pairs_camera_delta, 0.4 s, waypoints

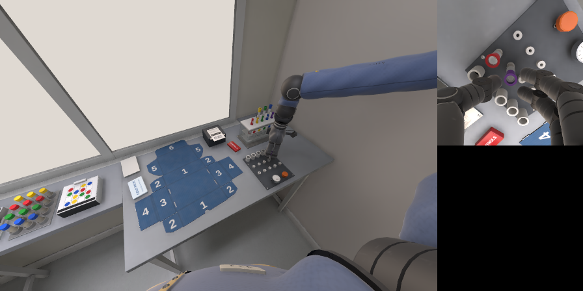R 283 34 798, 0 70 71, -32 67 -67, 24, tips 0 -24 176, 15 24 179, -15 22 178. Base. Camera 668, 0 -71 -71

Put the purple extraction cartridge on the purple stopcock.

position x=+0 y=+0 z=+0 rotation rx=+0.0 ry=-0.2 rz=-0.2 grip=-6 thumb thumb_x=+0 thumb_y=+4 thumb_z=+0 index index_x=+0 index_y=-6 index_z=-1 middle middle_x=+0 middle_y=-4 middle_z=+0 | base forward=+0 left=+0 turn_left=+0.0
